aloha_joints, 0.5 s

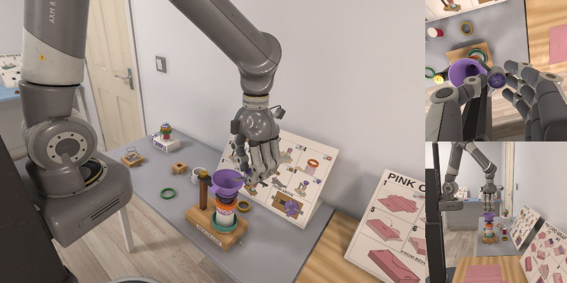R joints 15 10 -34 122 -12 56 50, 350 -323 295, -1 -7 -100, -42 -91 7, 32, tips 0 -28 176, 30 22 177, 0 28 179, -30 24 178. Torso joints 809. Camera -120 -501 654, 73 47 -49, 56 -83 3
[0.254, 0.169, -0.591, 2.122, -0.203, 0.972, 0.869, 0.21, 0.000, -0.028, 0.176, 0.030, 0.022, 0.177, 0.000, 0.028, 0.179, -0.030, 0.024, 0.178, 0.809]

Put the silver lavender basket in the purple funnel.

[0.098, 0.072, -0.534, 2.274, -0.337, 0.891, 1.163, 0.12, 0.000, -0.025, 0.175, 0.030, 0.023, 0.178, 0.000, 0.022, 0.177, -0.030, 0.025, 0.178, 0.809]
